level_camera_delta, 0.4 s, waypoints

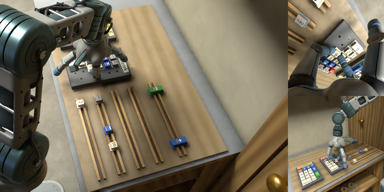R -84 804 669, -7 98 19, -33 -20 92, 14, tips 0 -16 157, 107 0 151, 0 18 157, -107 0 150. Camera 865, 8 82 57, 100 -10 0

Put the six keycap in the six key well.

R500503500500500500486t500502499i500500500m500495498r500500500
